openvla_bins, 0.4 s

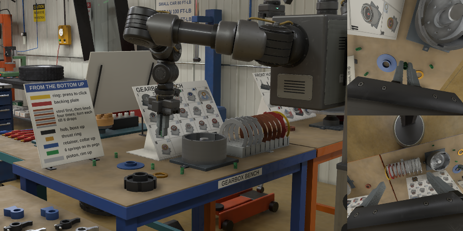R 367 -296 1844, 0 99 16, -71 11 -69, 110. L -39 58 1712, -6 98 20, 74 18 -65, 11. Camera 1268, 0 -99 -16

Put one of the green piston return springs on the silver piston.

128 128 128 128 128 128 255 187 125 139 123 137 124 0
